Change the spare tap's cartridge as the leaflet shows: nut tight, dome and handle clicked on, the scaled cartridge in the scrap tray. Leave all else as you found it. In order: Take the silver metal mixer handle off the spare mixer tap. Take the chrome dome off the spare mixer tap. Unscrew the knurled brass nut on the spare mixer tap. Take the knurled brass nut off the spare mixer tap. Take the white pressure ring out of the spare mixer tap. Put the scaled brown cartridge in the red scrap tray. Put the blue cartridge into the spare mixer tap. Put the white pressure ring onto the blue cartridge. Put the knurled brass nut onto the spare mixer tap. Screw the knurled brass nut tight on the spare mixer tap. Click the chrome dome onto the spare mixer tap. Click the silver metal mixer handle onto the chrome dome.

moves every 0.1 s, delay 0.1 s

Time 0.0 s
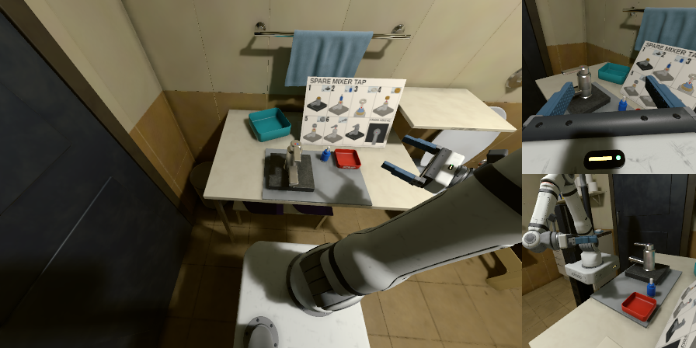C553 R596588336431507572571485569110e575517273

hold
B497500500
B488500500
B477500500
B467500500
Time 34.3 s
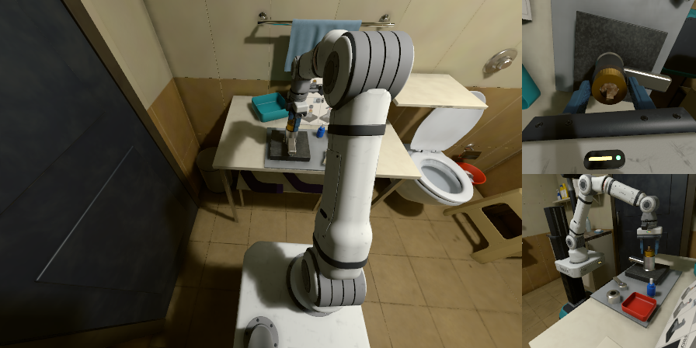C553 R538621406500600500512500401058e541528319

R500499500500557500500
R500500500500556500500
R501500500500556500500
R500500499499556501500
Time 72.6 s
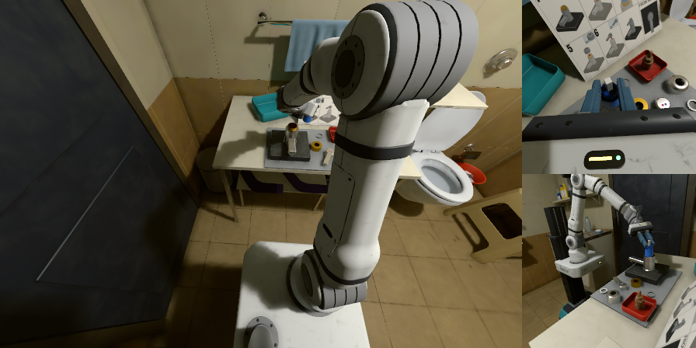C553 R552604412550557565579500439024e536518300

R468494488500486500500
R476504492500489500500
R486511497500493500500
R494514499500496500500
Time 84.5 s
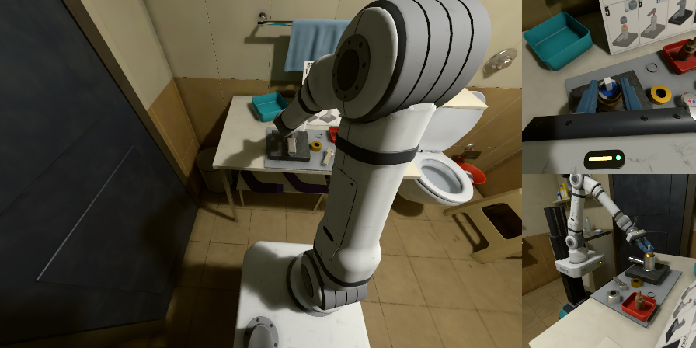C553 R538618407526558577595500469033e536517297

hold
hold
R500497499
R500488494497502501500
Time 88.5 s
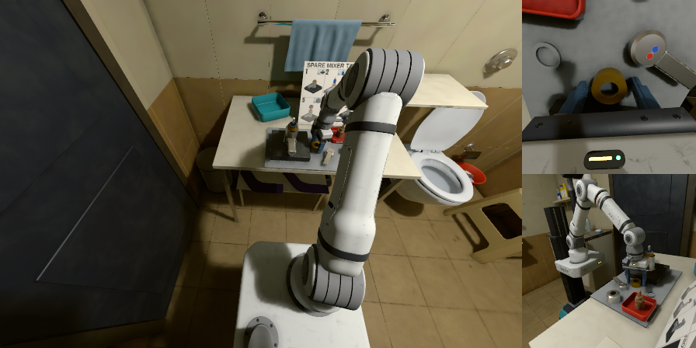C553 R570650402500600500515500401066e556536328

R500500500500500500460
R500500500500500500460
R500499499500500500460
R500500500500500500460
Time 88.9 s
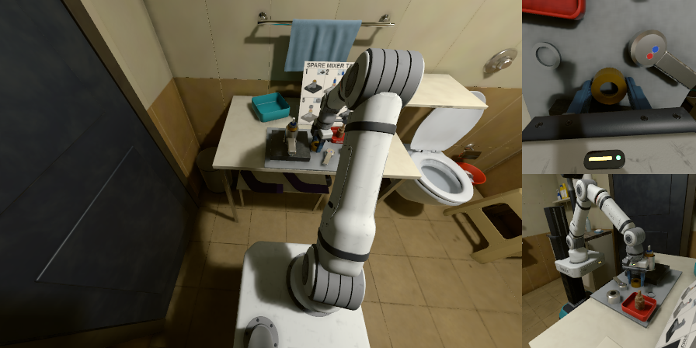C553 R570651402500600500515500401050e556536328

R500500500500500500490
R500500500500500500490
R500500500500500500490
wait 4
R500488500500498500500
R500475500500495500500
R498464499500489500500
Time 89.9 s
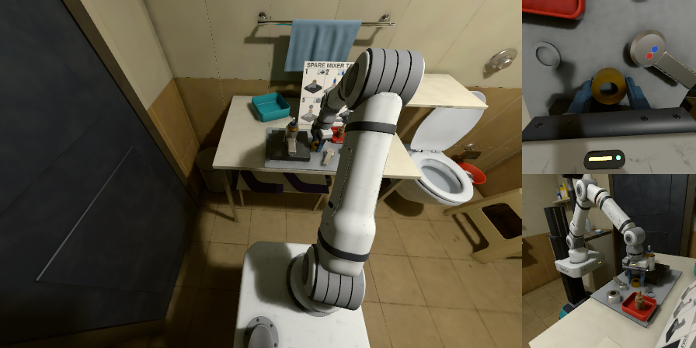C553 R570649402500600500516500401049e555536327

R496459500500484500500
R493457501500482500500
R491458500500481500500
R489461501500481500500
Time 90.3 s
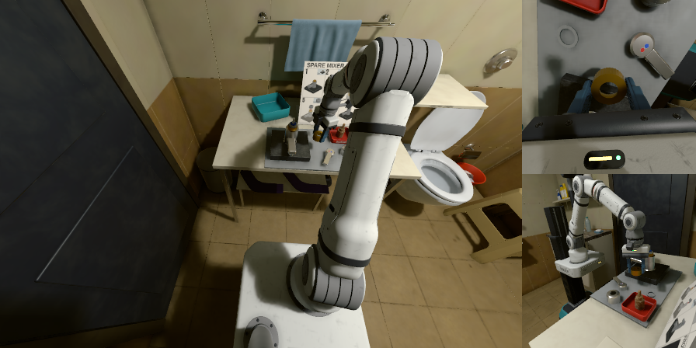C553 R568632402500600500536500407049e553530321

R487463501500481500500
R483466502500481500500
R481468502500481500500
R479472502500481500500
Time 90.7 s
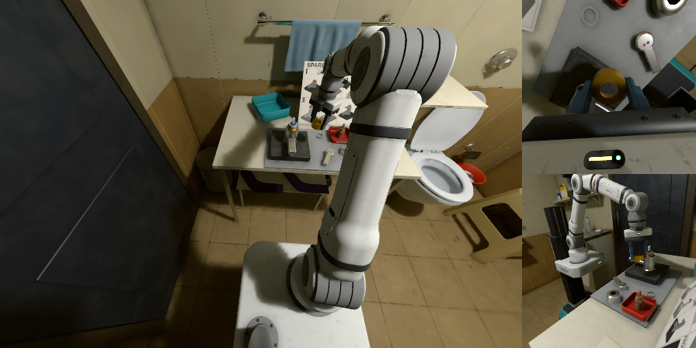C553 R562616403500600500561500421049e550526315

R477475502500481500500
R474479502500481500500
R472482503500482500500
R471488503500482500500
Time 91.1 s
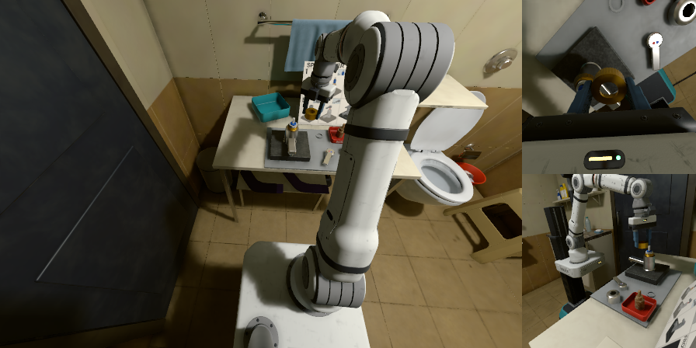C553 R553606404500600500581500442049e546525313

R471495503500481500500
R475506503500482500500
R480516502500485501500
R489524501500491501500
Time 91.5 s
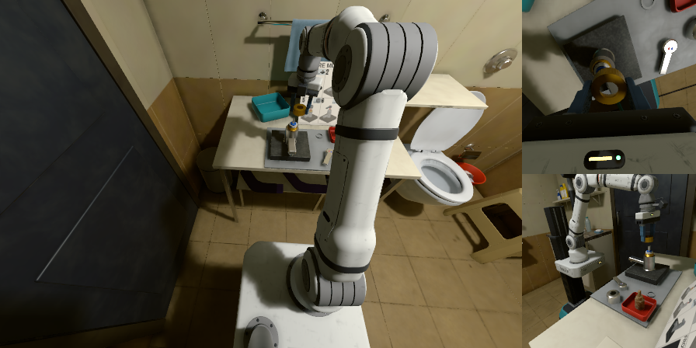C553 R541603405501600500594499466049e542525314

R496528500500496500500
R500525500
R501518500
R501509500
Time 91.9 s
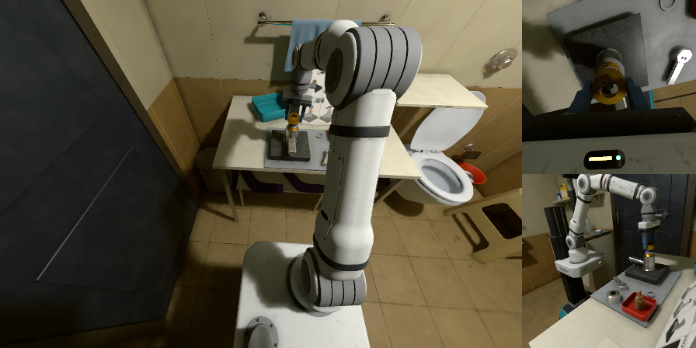C553 R538614405500600500597500475049e541527317

hold
hold
hold
R500500500
R499503500
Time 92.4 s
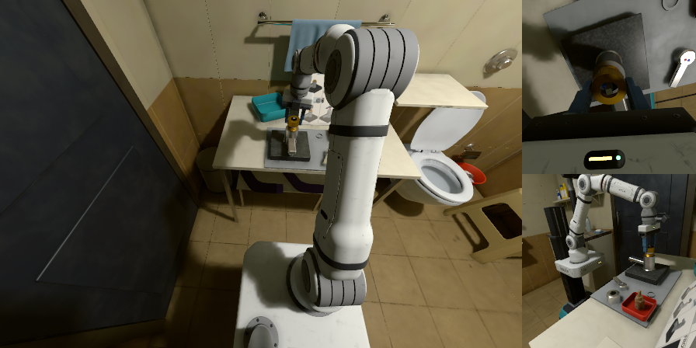C553 R538617405500600500597500474049e541527317

R499505500
R500505499
R500505499
R500505500
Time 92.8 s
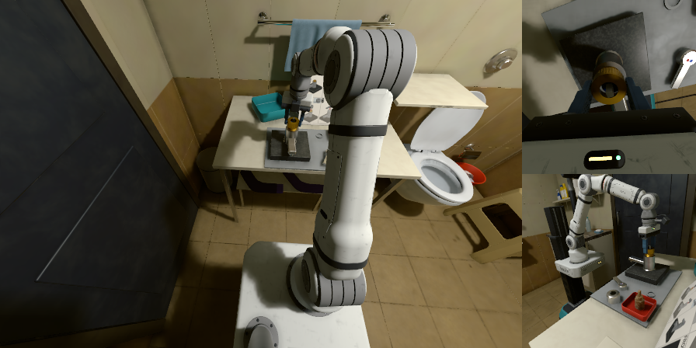C553 R538619405500600500597500474049e541528318

R500505500
R500505500
R500503500
hold
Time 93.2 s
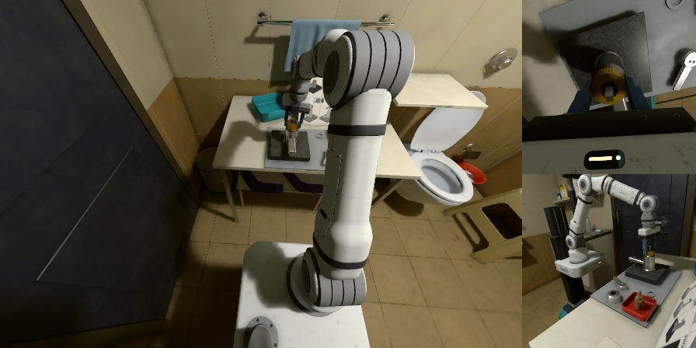C553 R538621405500600500597500474049e541528319

hold
R500502500500522500500
R500502500500545500500
R500502500500555500500
R500502500500556501500
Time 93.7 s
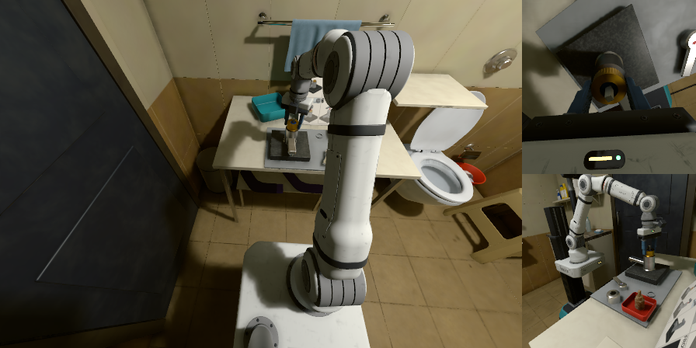C553 R538621405500600500584500445049e541528319

R500502500500556501500
R500502499500556501500
R500502499500556501500
R500502499500557501500
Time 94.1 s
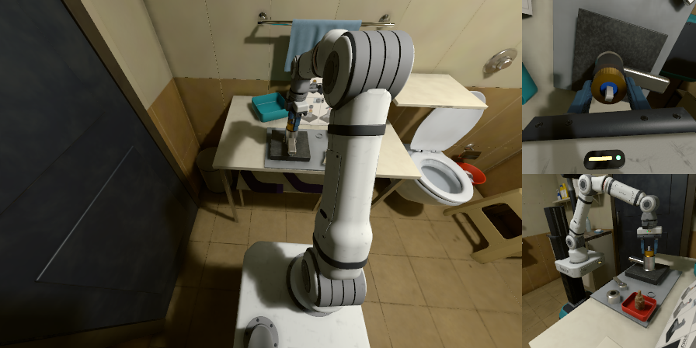C553 R538621405500600500517500401049e541528319

R500502499499557500500
R500502499499556500500
R500502499499556501500
R500502498499556501500
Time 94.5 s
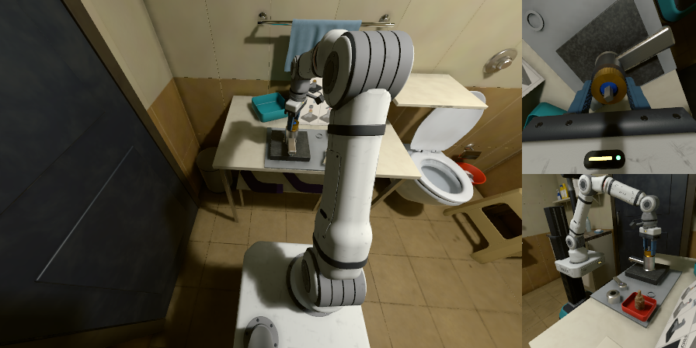C553 R538621406500600500439500421049e541528319

R500502498499556501500
R500502498499556501500
R500502498499556501500
R500502498499556501500
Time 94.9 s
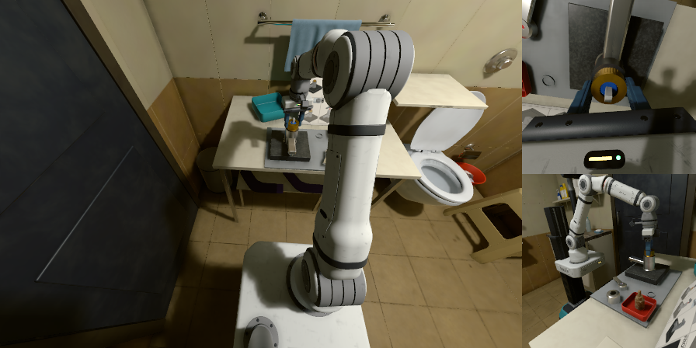C553 R538621406501600501400501491049e541528319

R499502498499556501500
R499502498500556501500
R499502498500557502500
R499502498500557502500
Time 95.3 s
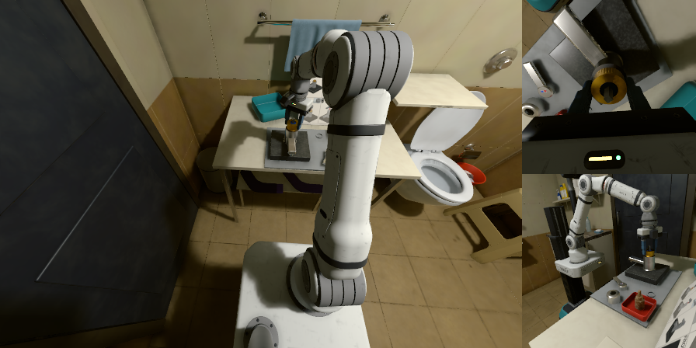C553 R538621406501600500426501567049e540528319

R499502498500556501500
R499502499500556501500
R499502499500556501500
R499502499500556501500
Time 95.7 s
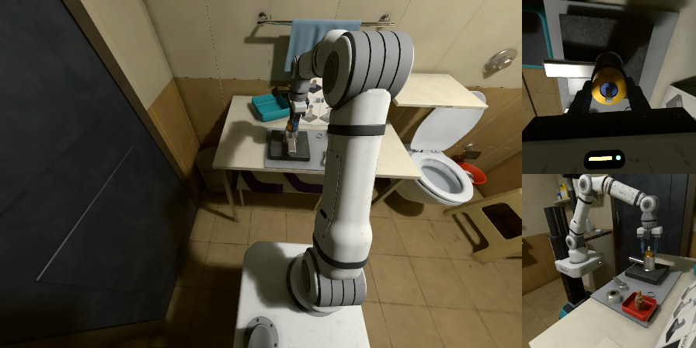C553 R538621405501600500499500600049e541528319

R499502499500556501500
R499502499500556501500
R499502499500556501500
R499502500500553501500
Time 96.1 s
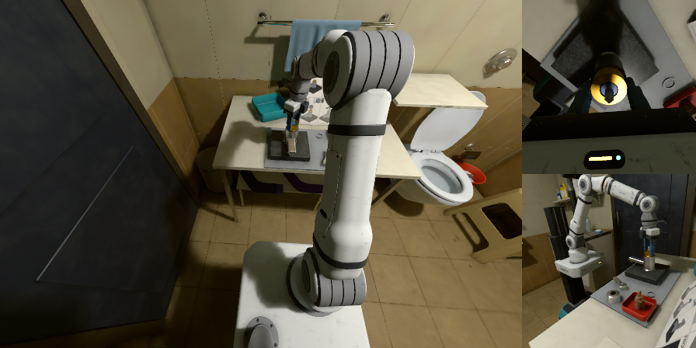C553 R538621405500600500573500569049e541528319

R499502500499534501500
hold
hold
hold
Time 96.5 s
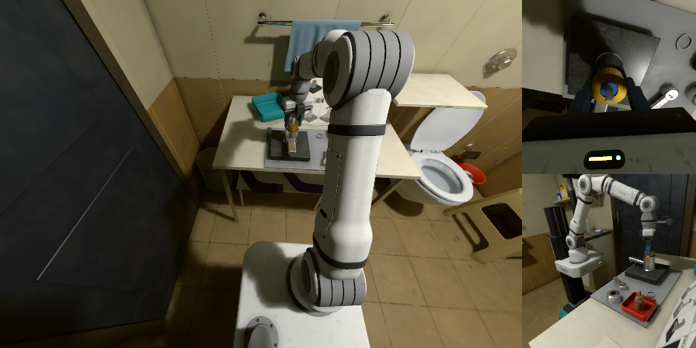C553 R538621405500600500597500525049e541528319

R500500500500500500500
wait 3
R500500500500500500510
R500500500500500500509
hold
hold
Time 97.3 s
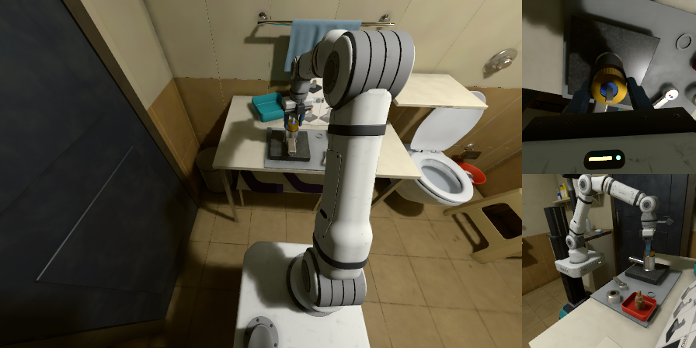C553 R538621405500600500597500525059e541528319

R500500500500492500500
R500501500500470500500
R499501499500452500500
R499501499500445500500
